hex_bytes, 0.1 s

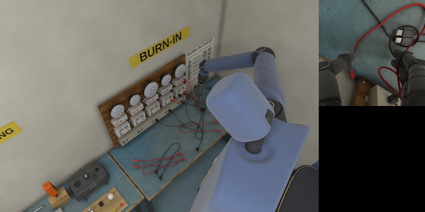R 203 1384 1332, -11 99 6, -20 4 -98, 91, tips 0 -51 177, 15 63 181, -15 62 182. Base. Camera 1424, -6 73 68, 100 8 0

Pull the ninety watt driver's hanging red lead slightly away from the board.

8398217F38008008006F98008008008007E17F68007EF7F6800800800
